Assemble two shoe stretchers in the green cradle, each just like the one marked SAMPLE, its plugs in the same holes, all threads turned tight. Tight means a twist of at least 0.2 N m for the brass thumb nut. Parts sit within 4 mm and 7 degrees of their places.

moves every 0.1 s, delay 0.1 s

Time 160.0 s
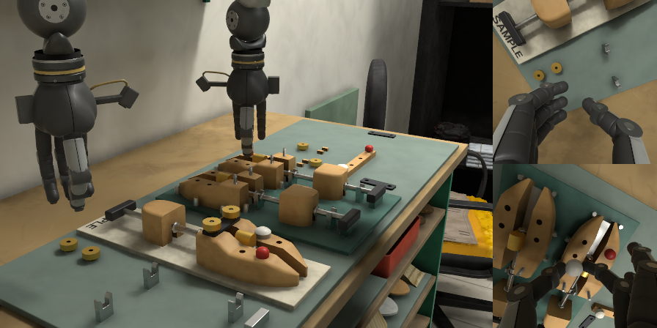C520 R500583502501600500506500600019t500480645i523578645m500516646r477579645e563472517 L443571416501600500548499412019t500519645i523482647m500482647r477482647e483475358

hold
hold
hold
R501500500
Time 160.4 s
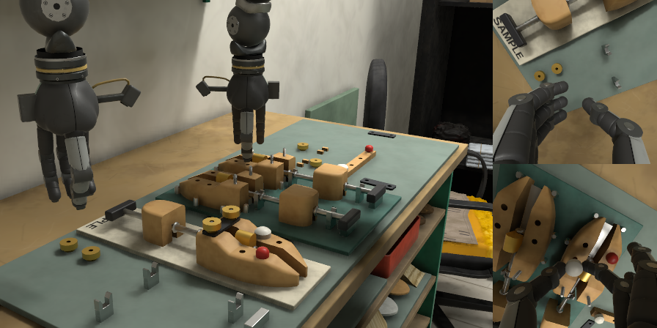C520 R500584502500600500505500600019t500480645i523578645m500516646r477579645e563473517 L443570417501600500548499412019t500519645i523482647m500482647r477482647e483475358

R502501501
R503502501
R503502501
R502502500
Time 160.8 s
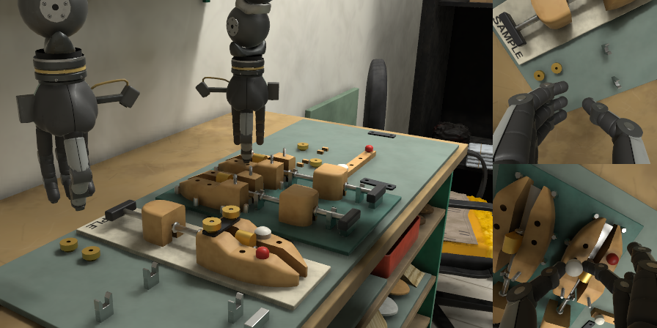C520 R500585502500600500505500600019t500480645i523578645m500516646r477579645e563473517 L443571416501600500548499412019t500519645i523482647m500482647r477482647e483475358

R501503500
R501503500
R502503500
R502503500
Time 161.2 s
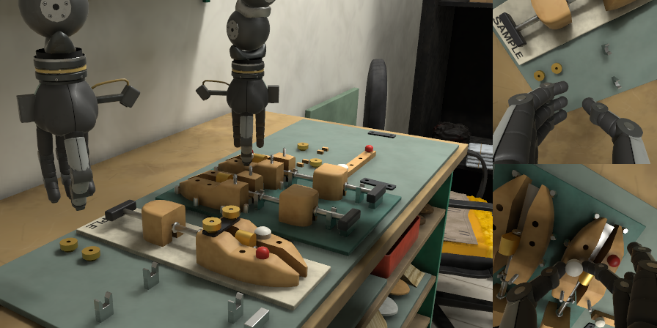C520 R500586502500600500505500600019t500480645i523578645m500516646r477579645e563474517 L443570417501600500548499412019t500519645i523482647m500482647r477482647e483475358

R502502500
R502499500
hold
hold
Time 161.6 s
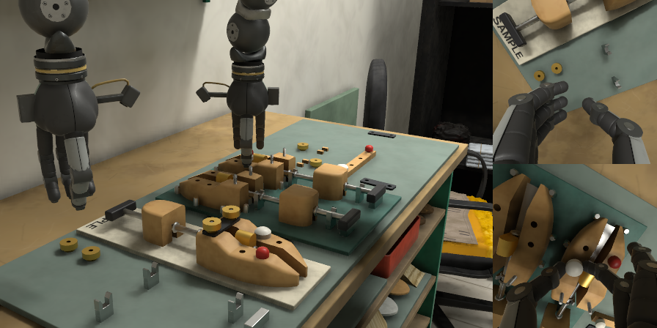C520 R500587502500600500505500600019t500480645i523578645m500517646r477579645e563475517 L443570417501600500548499412019t500519645i523482647m500482647r477482647e483475358

hold
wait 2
Rt500508498m500489497
Rt500503499m500496499
Rt500499500m500500499
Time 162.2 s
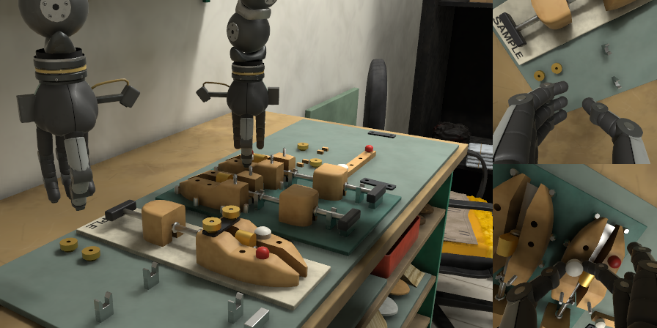C520 R500587502500600500505500600019t500480645i523578645m500517647r477579645e563475517 L443570417501600500548499412019t500519645i523482647m500482647r477482647e483475358

Rm500500499
Rt500498500m500500499
hold
Rt500497500m500502500
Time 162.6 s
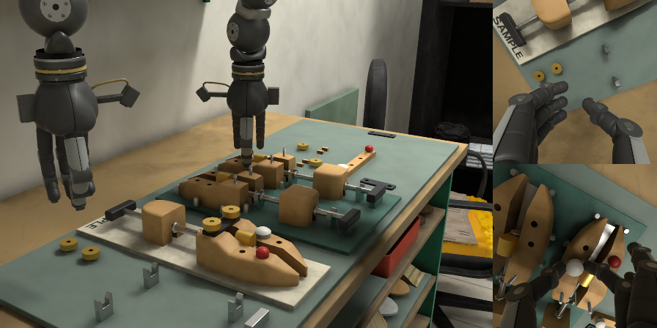C520 R500587502500600500505500600022t500479645i523578645m500519646r477579645e563475517 L443570417501600500548499412019t500519645i523482647m500482647r477482647e483475358

Rt500495500m500503500
hold
Rt500498500i500508496m500503500r500508496
Ri500514492r500514492
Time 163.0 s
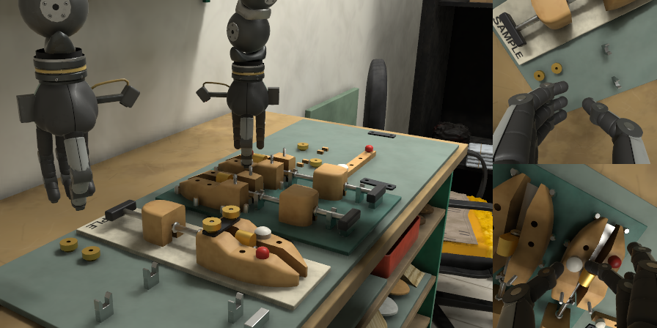C520 R500587502500600500505500600029t500475645i523578645m500521646r477579645e563475517 L443570417501600500548499412019t500519645i523482647m500482647r477482647e483475358

Ri500519488r500514492
Ri500516489r500512492
Ri500512491r500509493
Ri500507494r500508493
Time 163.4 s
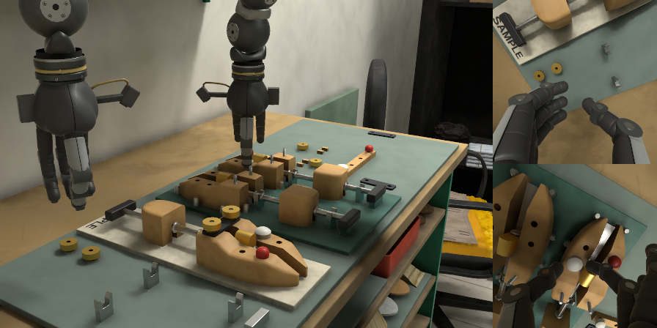C520 R500587502500600500505500600030t500475645i523597634m500523646r477595636e563475517 L443570417501600500548499412019t500519645i523482647m500482647r477482647e483475358

Rr500507494
Ri500502498r500508493
hold
R503499501r500503497
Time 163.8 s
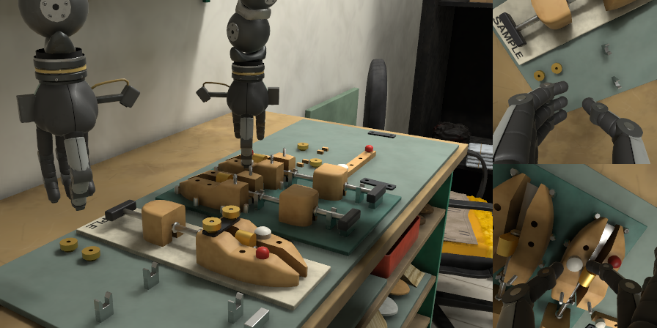C520 R500587502500600500505500600030t500475645i523602630m500523646r477601631e563475517 L443570417501600500548499412019t500519645i523482647m500482647r477482647e483475358

hold
hold
Rr500503498
Ri500501500
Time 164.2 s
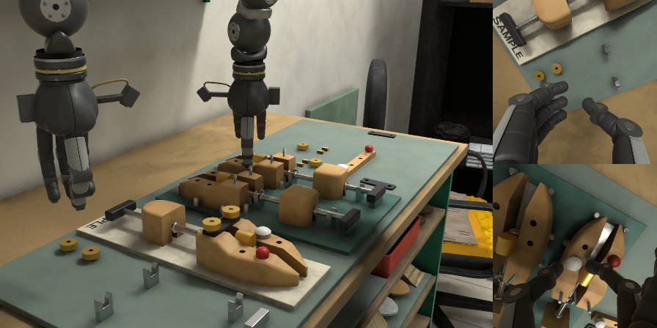C520 R500587502500600500505500600030t500475645i523602629m500523646r477600632e563475517 L443570417501600500548499412019t500519645i523482647m500482647r477482647e483475358

R501498500r500503497
R501495500r500501499
R503490500500501500500
R506481502500503500500
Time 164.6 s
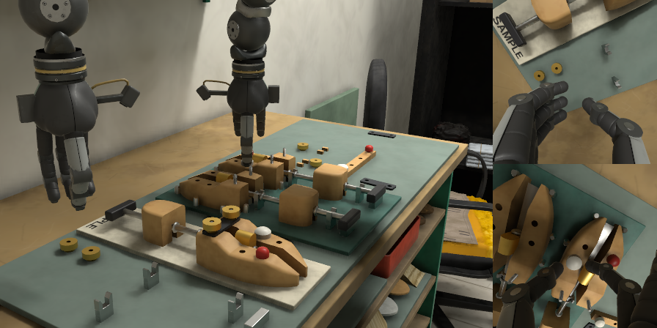C520 R500585502500600500505500600030t500475645i523603629m500523646r477603629e563474517 L443570417501600500548499412019t500519645i523482647m500482647r477482647e483475358

R514475508500509500500
R531479519500520500500
R546487528500531500500
R554493532499540500500
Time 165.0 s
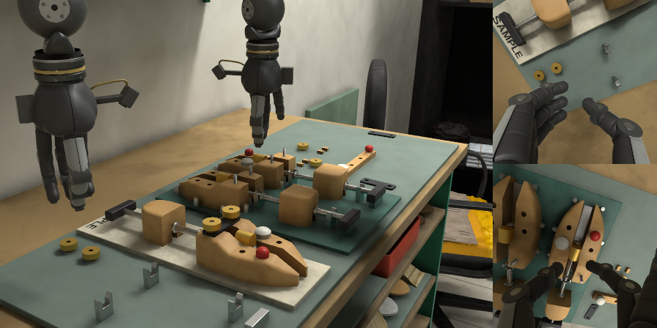C520 R509577507500600500527500596030t500475645i523603629m500523646r477603629e570468524 L443571416501600500548499412019t500519645i523482647m500482647r477482647e483475358

R554496532499545500500
R552498531500548499500
R551499529500549499500e546506527
R551500529500550499500e549506524
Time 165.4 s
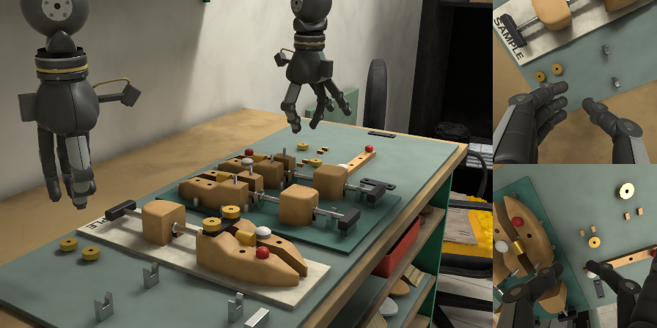C520 R532576521500600500582500558030t500475645i523603629m500523646r477603629e591470541 L443570417501600500548499412019t500519645i523482647m500482647r477482647e483475359

R552501530500551499500e551509521
R553503531500550500500e555511518
R552507531500546500500e554514514
R549515529500540499500e546517509
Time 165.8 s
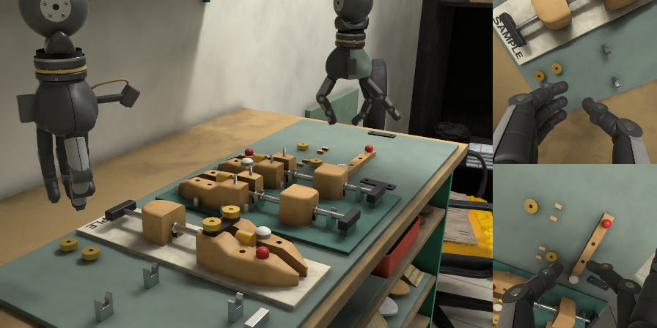C520 R554577534500600500599500487030t500475645i523603629m500523646r477603629e615473551 L443570417501600500548499412019t500519645i523482647m500482647r477482647e483475358

R540523523500532499500e534516505
R525526513500521499500
R510522505500512500500
R503512501
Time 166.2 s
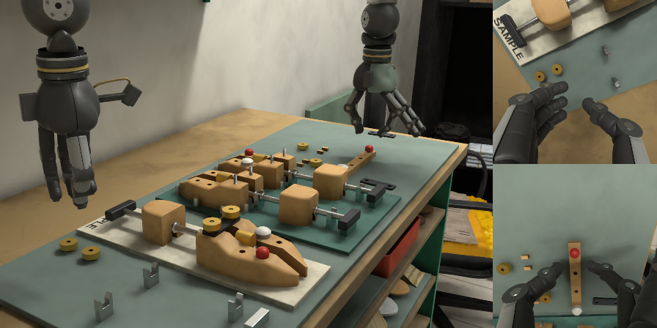C520 R568587542500600499585499448030t500475645i523603629m500523646r477603629e632480554 L444570417501600500548499412019t500519645i523482647m500482647r477482647e483475359

hold
hold
hold
hold
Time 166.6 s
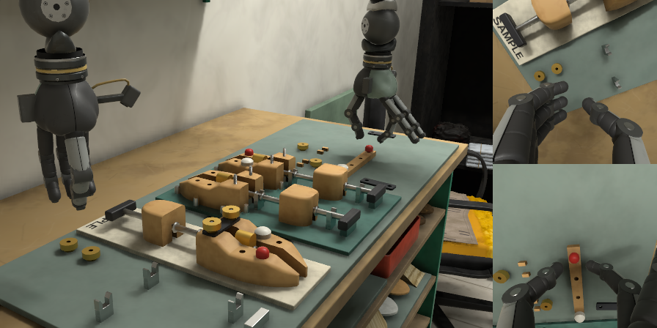C520 R568588542500600499584499446030t500475645i523603629m500523646r477603629e632481554 L443570417501600500548499412019t500519645i523482647m500482647r477482647e483475359

hold
R500499499
R500499498
hold
hold
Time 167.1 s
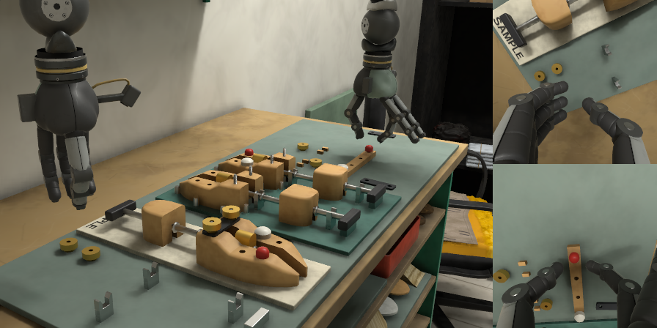C520 R568588542500600499584499446030t500475645i523603629m500523646r477603629e632481554 L443570417501600500548499412019t500519645i523482647m500482647r477482647e483475359

hold
R500507500
R500515500e495513501
R500517500e493515500
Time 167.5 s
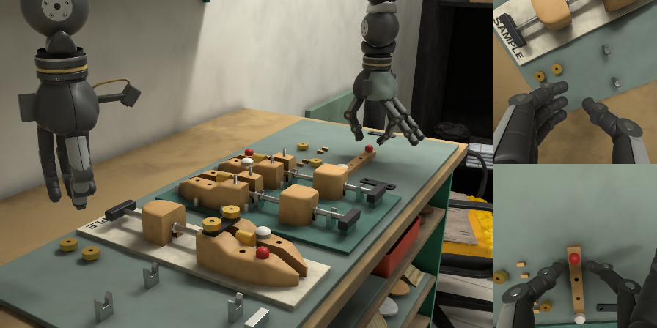C520 R568591542500600499584499446030t500475645i523603629m500523646r477603629e631482554 L443570417501600500548499412019t500519645i523482647m500482647r477482647e483475359

R501515500
R501508499
hold
hold
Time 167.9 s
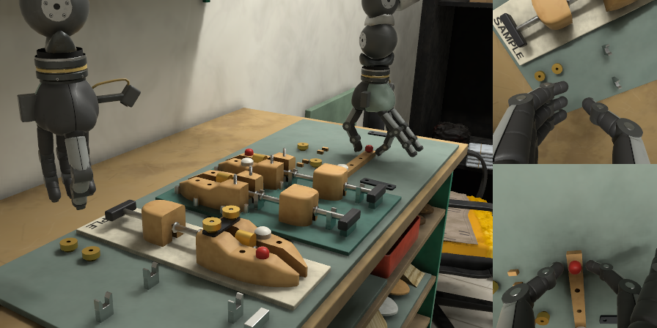C520 R568596542500600499584499446030t500475645i523603629m500523646r477603629e630486554 L443570417501600500548499412019t500519645i523482647m500482647r477482647e483475359

hold
Rt500501500m500499500
Rt500504500m500496500
hold
Rt500504500m500496500
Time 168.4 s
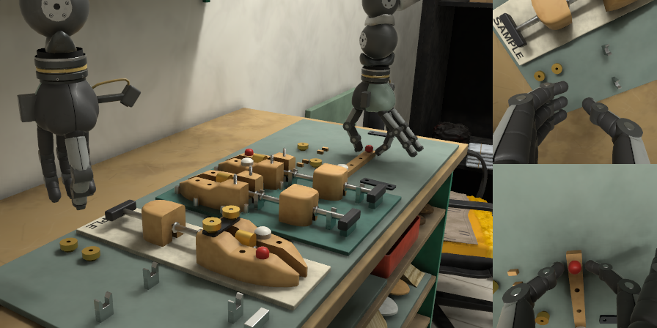C520 R568596542500600499584499446027t500476645i523603629m500521646r477603629e630486554 L443570417501600500548499412019t500519645i523482647m500482647r477482647e483475359

Rt500504500m500496500
Rt500504500m500496500
Rt500504500m500496500
Rt500504500m500496500
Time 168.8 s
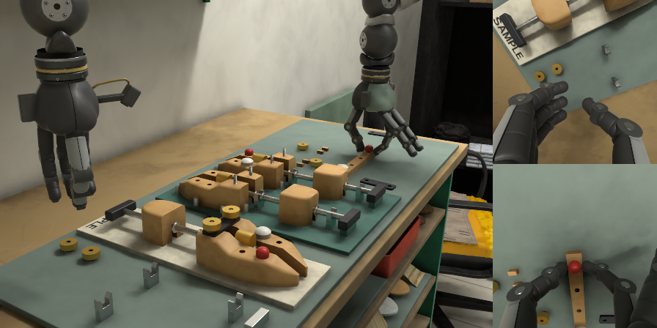C520 R568596542500600499584499446018t500481645i523603629m500517646r477603629e630486554 L443570417501600500548499412019t500519645i523482647m500482647r477482647e483475359

Rt500504500m500495500
Rt500500501m500499500
Rt500503499i500499501m500494498r500498502
Rt500506497i500496504m500489495r500494505
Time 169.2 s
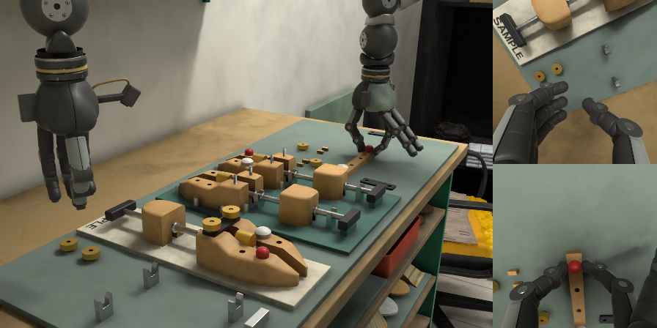C520 R568596542500600499584499446016t500482645i523603629m500516647r477603629e630486554 L443570417501600500548499412019t500519645i523482647m500482647r477482647e483475359

R500498499500501500500t500508496i500494505m500487494
R499488498501503500500t500507497i500493506m500488495r500494505
R495476496501506500500t500508497i500494505m500487495r500494505
R486466490500511500500i500494505r500494505
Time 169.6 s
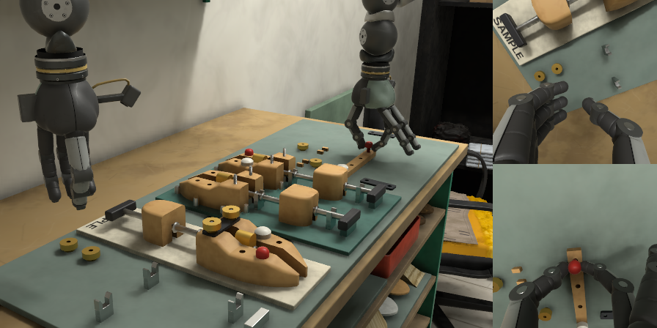C520 R567592542500600500582500443013t500483644i523597634m500514646r477597634e630485554 L443570417501600500548499412019t500519645i523482647m500482647r477482647e483475359

R475463483500516500500i500493505r500493505
R463470476500520499500
R455480471500523499500
R452489468500526500500i500497502r500496502e444490487
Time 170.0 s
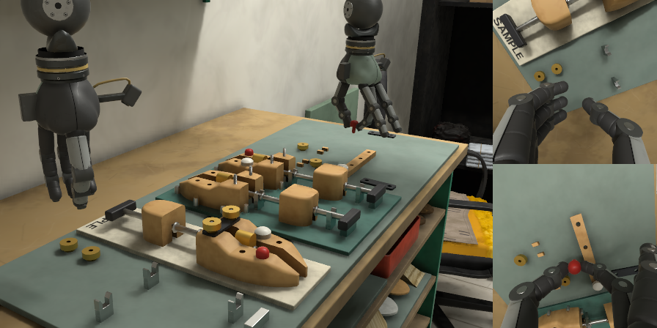C520 R555579534501600500565500424013t500483644i523590639m500514646r477589639e622480553 L443570417501600500548499412019t500519645i523482647m500482647r477482647e483475359

R451494468500528500500i500497502r500495503e442487482
R451497469500528500500e444494479
R452499468500529501500r500495503e449504478
R453500468500529501500e450500473
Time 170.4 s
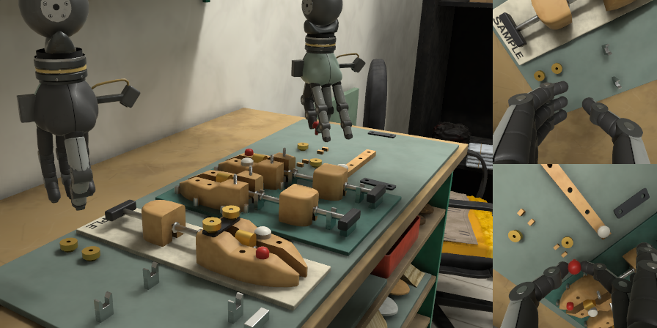C520 R533577521501600500529500404013t500483644i523587641m500514646r477585642e598476546 L443571417501600500548499412019t500519645i523482647m500482647r477482647e483475359

R452499469500530500500e449497467
R452499470500529500500
R452500469500527501500
R453501470500525501500e457504457
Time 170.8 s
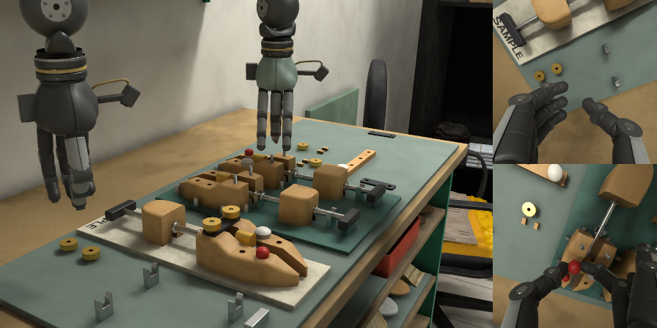C520 R511577508501600500486500401013t500483644i523587641m500514646r477582644e577477533 L443570417501600500548499412019t500519645i523482647m500482647r477482647e483475359

R452501469500524501500e457504450
R454503471501521501500
R460509473500517501500
R472513481500511501500
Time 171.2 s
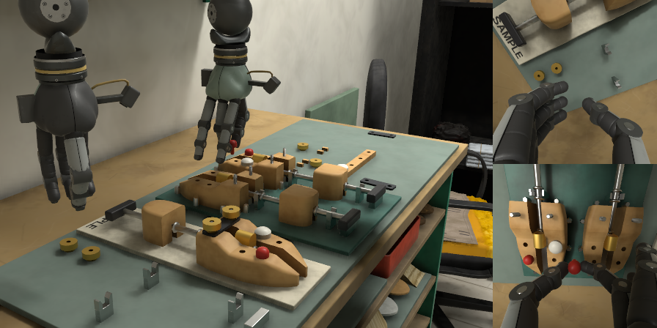C520 R490579495501600500453501412013t500483644i523587641m500514646r477582644e559480513 L443571416501600500548499412019t500519645i523482647m500482647r477482647e483475358

R485516490500507501500
R495510497
R500503501
R502499501
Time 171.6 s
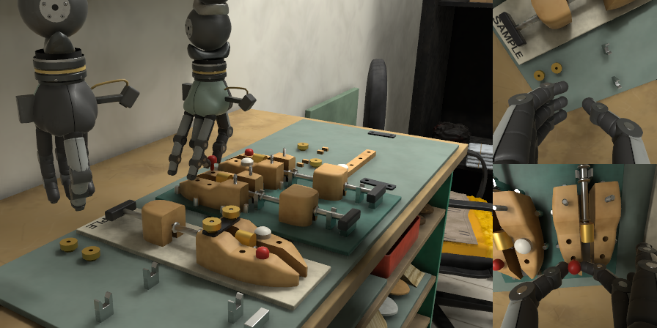C520 R483584491501600500445500416013t500483644i523587641m500514646r477582644e552487501 L443571417501600500548499412019t500519645i523482647m500482647r477482647e483475358

hold
hold
hold
R503499501
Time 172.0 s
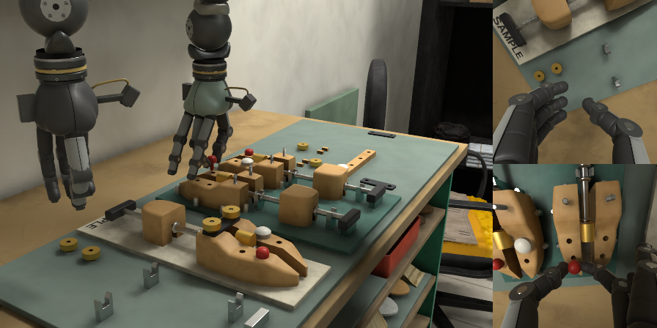C520 R483584491500600500446500416013t500483644i523587641m500514646r477582644e552487501 L443570417501600500548499412019t500519645i523482647m500482647r477482647e483475358

R504499502
hold
hold
hold
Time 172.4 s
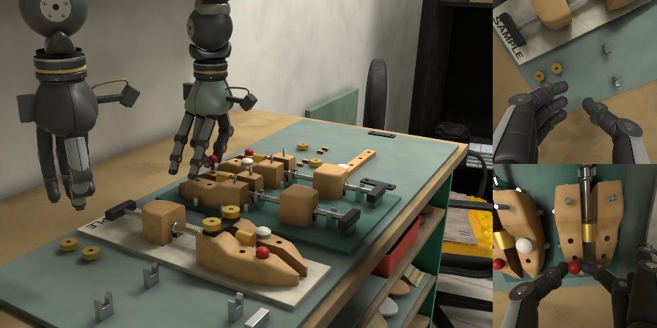C520 R483584491500600500446500416013t500483644i523587641m500514646r477582644e553487502 L443570417501600500548499412019t500519645i523482647m500482647r477482647e483475358

hold
R503500499
hold
R503501500
R503502501
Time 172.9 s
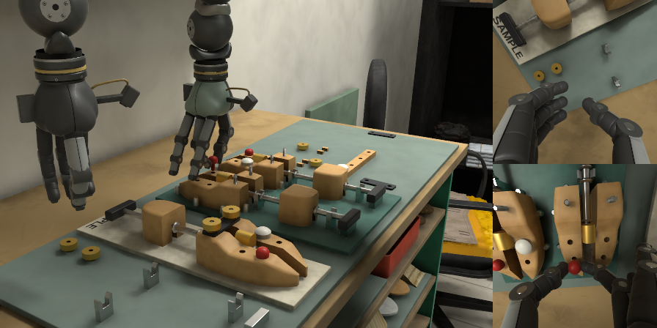C520 R483584491500600500446500416013t500483644i523587641m500514646r477582644e553487502 L443570417501600500548499412019t500519645i523482647m500482647r477482647e483475358

R503503501
R502503500
R502503500
R502502500
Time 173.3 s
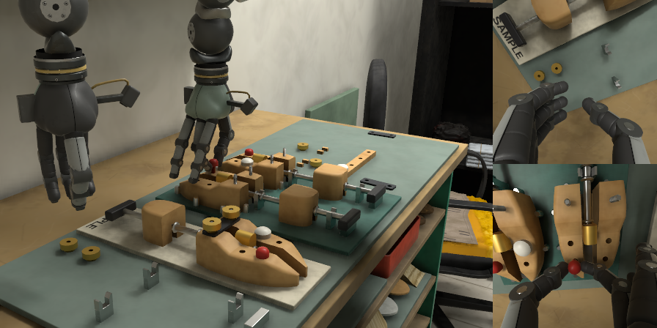C520 R483586491500600500446500416013t500483644i523587641m500514646r477582644e553488502 L443570417501600500548499412019t500519645i523482647m500482647r477482647e483475358

R502502500
R503502500
hold
hold
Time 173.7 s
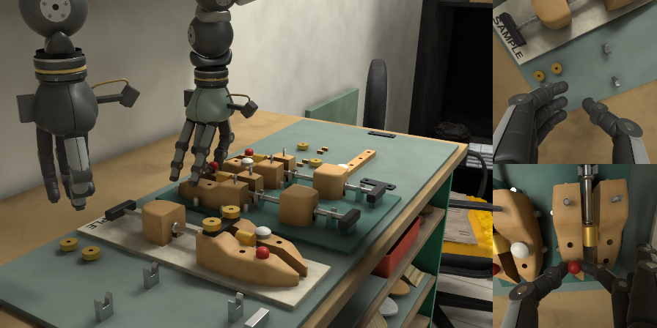C520 R484587491500600500446500416013t500483644i523587641m500514646r477582644e552489501 L443570417501600500548499412019t500519645i523482647m500482647r477482647e483475358

hold
Rt500504499m500494498
Rt500501500m500499500
Rt500499500m500501500
hold
Rt500499500m500501500
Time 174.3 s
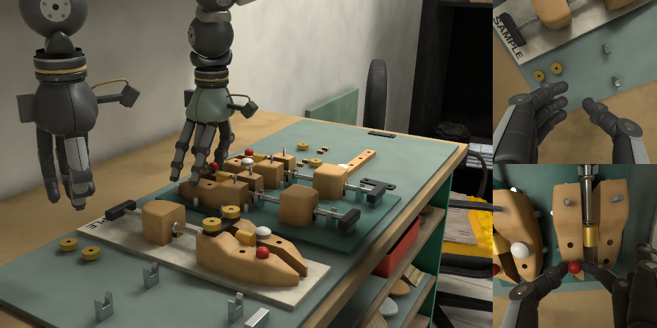C520 R484587491500600500446500416016t500482645i523587641m500516647r477582644e553489502 L443570417501600500548499412019t500519645i523482647m500482647r477482647e483475358

Rt500498500
Rt500497500m500502500
hold
Ri500504498m500503500r500505497
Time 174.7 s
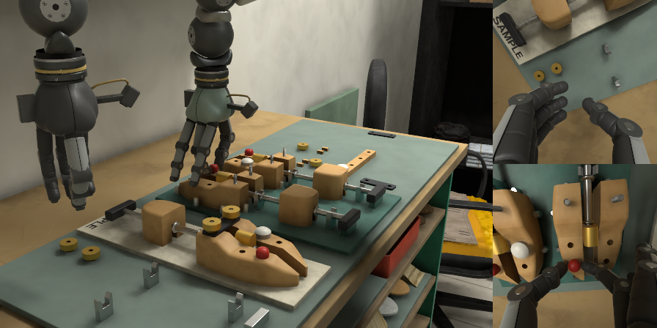C520 R484587491500600500446500416019t500480645i523587641m500517646r477582644e553489502 L443570417501600500548499412019t500519645i523482647m500482647r477482647e483475358

Ri500508494r500511493
Rt500499500m500502500r500512492
Ri500506496r500512492
Ri500512490r500511491
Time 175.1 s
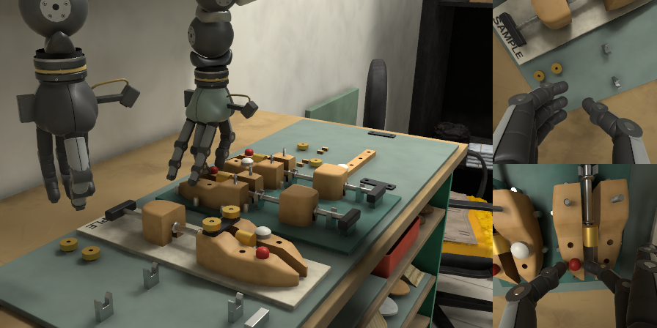C520 R484587491500600500446500416023t500479645i523590639m500519647r477592638e553489502 L443570417501600500548499412019t500519645i523482647m500482647r477482647e483475358

Rr500509493
Ri500509492
R502498500t500496500m500504500
R502495500t500495500i500505495m500505500
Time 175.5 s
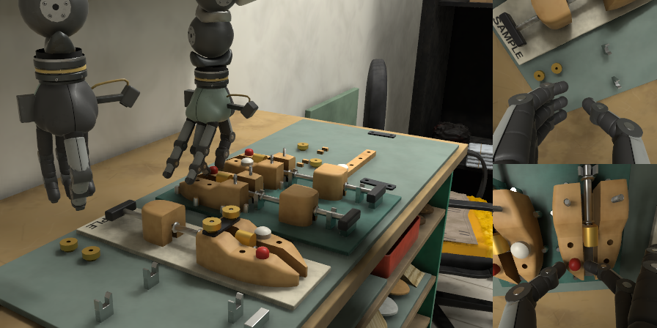C520 R484587491500600500446500416024t500479645i523597634m500520647r477601631e553489502 L443570417501600500548499412019t500519645i523482647m500482647r477482647e483475358

R503488501500499500500
R507478502500497500500
R520475506500491500500
R539480513500480500500
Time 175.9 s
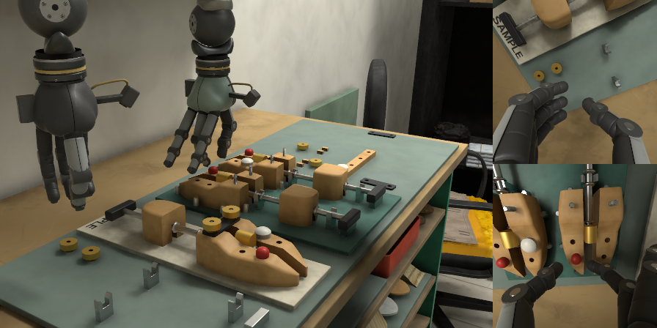C520 R485581491500600500449500414033t500474645i523598634m500525647r477602630e553486503 L443571416501600500548499412019t500519645i523482647m500482647r477482647e483475358

R553487518500470500500
R559493519500463499500
R562497520500457499500
R560499519499454499500
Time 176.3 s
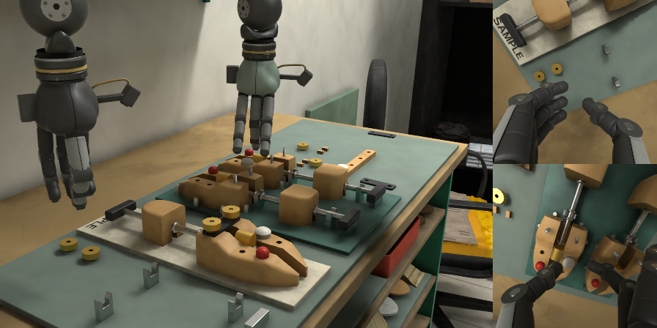C520 R507576498500600501494501400033t500474645i523598633m500525647r477602630e567477524 L443570417501600500548499412019t500519645i523482647m500482647r477482647e483475359

R560500519499453499500
R559503519500456499500
R559509519500458499500
R554516517500464499500
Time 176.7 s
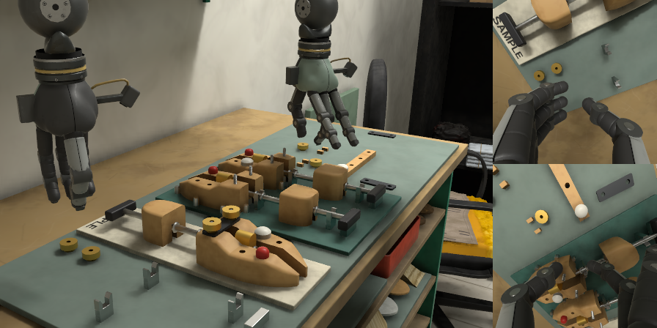C520 R533577506500600501558500419033t500474645i523598633m500525647r477602630e586471539 L443570417501600500548499412019t500519645i523482647m500482647r477482647e483475358

R543521514500472500500
R524525508499483500500
R510520503500491499500
R503510500
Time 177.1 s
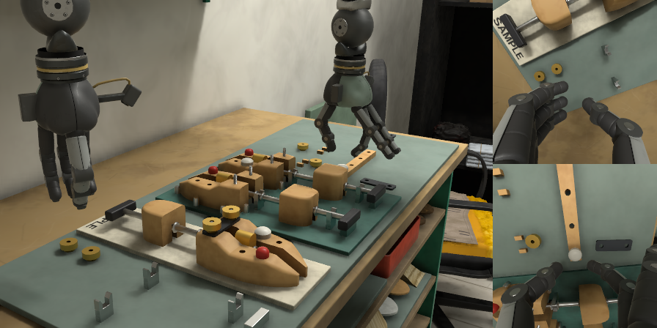C520 R548587511500600500583500444033t500474645i523598633m500525647r477602630e599475546 L444570417501600500548499412019t500519645i523482647m500482647r477482647e483475359

hold
hold
hold
hold
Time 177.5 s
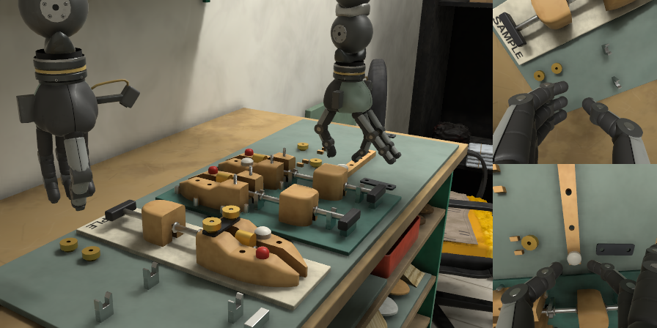C520 R548588511501600500584499446033t500474645i523598633m500525647r477602630e598476546 L443571417501600500548499412019t500519645i523482647m500482647r477482647e483475359

hold
R500499500
hold
hold
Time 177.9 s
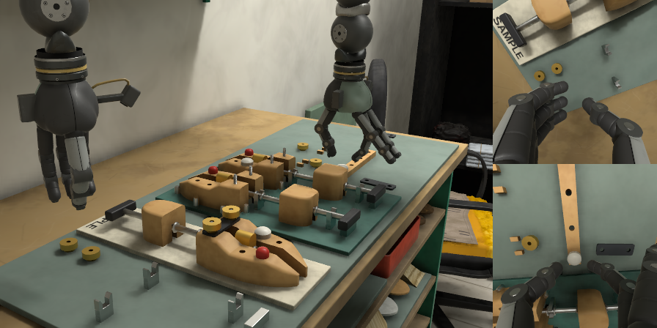C520 R548588511501600500584499446033t500474645i523598633m500525647r477602630e598476546 L443570417501600500548499412019t500519645i523482647m500482647r477482647e483475359

hold
R501508499
R501516499
R501518499
R500514500
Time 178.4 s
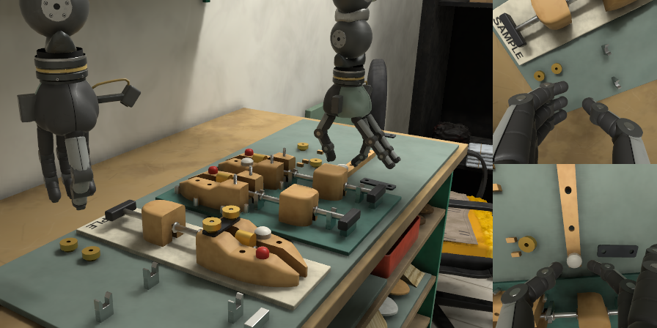C520 R548592511501600500584499446033t500474645i523598633m500525647r477602630e597478546 L443570417501600500548499412019t500519645i523482647m500482647r477482647e483475359

R501508500
R501502499
hold
hold
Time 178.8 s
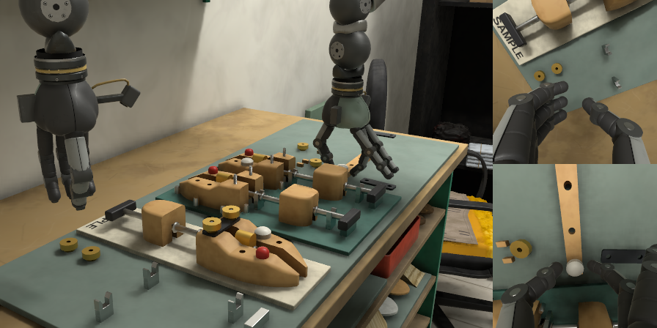C520 R548596511501600500584499446033t500474645i523598633m500525647r477602630e596481546 L443570417501600500548499412019t500519645i523482647m500482647r477482647e483475359

Rt500501500m500498500
Rt500504500m500495500
hold
Rt500504500m500495500
Rt500504500m500495500
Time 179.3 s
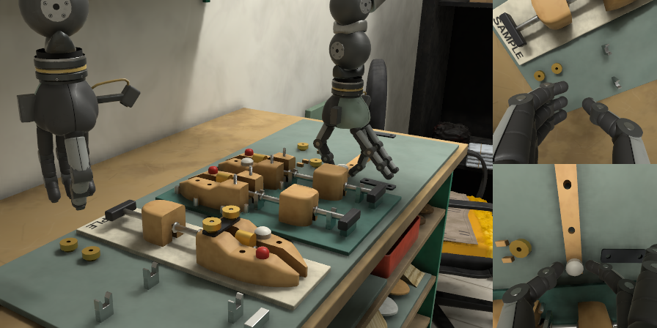C520 R548596511501600500584499446028t500476645i523598633m500521647r477602630e596481546 L443570417501600500548499412019t500519645i523482647m500482647r477482647e483475359

Rt500504500m500495500
Rt500504500m500495500
Rt500501500m500497499
Rt500504499i500503497m500492497r500499501
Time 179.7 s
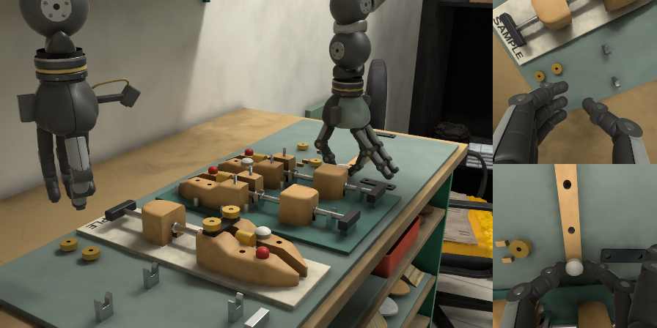C520 R548596511501600500584499446021t500479645i523598633m500518647r477602630e596481546 L443570417501600500548499412019t500519645i523482647m500482647r477482647e483475359

Rt500507497i500499500m500487494r500495504
R501497500500499501500t500508497i500496503r500492507
R500487499500494501500t500509497i500495503m500487495
R496474497500488500500i500497502m500488496r500494505
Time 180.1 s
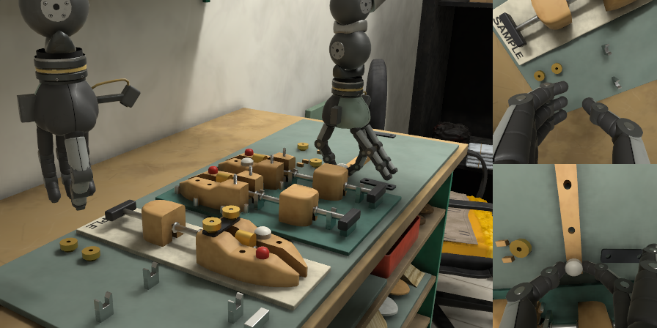C520 R548595511501600500584500446019t500480645i523594636m500516646r477598633e596481546 L443570417501600500548499412019t500519645i523482647m500482647r477482647e483475359

R485462491500478500500i500499501r500493505e490473491
R474459485500469500500i500501500e480470484
R462466478500460500500e468474476
R454478474500455499500r500497502e458482469
